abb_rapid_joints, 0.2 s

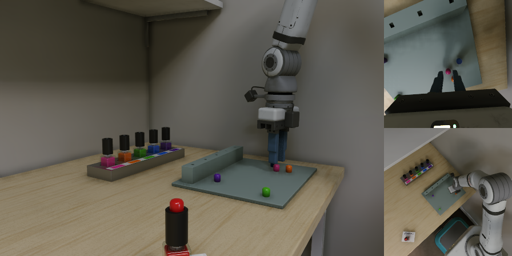R joints 26 38 122 0 20 -11, 453 -190 43, 0 0 -100, -25 -97 0, 23. Torso joints 520. Camera 239 583 225, 50 -85 -14, -86 -51 1
MoveAbsJ [25.7,38.0,122.3,-0.3,19.5,-10.8], vmax, fine, tool0;
g_MoveTo 23.1;
Set_torso [519.9];

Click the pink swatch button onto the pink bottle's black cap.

MoveAbsJ [25.7,38.6,122.1,-0.4,19.2,-10.7], vmax, fine, tool0;
